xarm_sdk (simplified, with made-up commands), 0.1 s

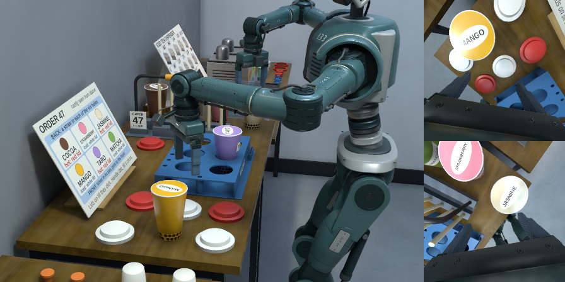R 353 -245 184, 1 0 -100, -71 -70 -1, 99. L 435 419 165, -1 1 -100, 58 -82 -1, 99. Base. Camera 136 1721 769, 16 -91 -38, -98 -18 1
right.set_servo_cartesian([353.4, -245.0, 183.6, -179.5, -0.4, -45.3])
right.set_gripper_position(762)
left.set_servo_cartesian([435.3, 418.9, 165.3, -179.2, 0.4, 35.2])
left.set_gripper_position(765)
base.move(0.0, 0.0, 0.0)

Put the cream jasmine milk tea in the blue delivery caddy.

right.set_servo_cartesian([349.2, -295.1, 183.6, -180.0, -0.5, -45.3])
left.set_servo_cartesian([435.4, 419.0, 165.4, -179.2, 0.3, 35.2])
base.move(-0.1, -0.1, 0.0)
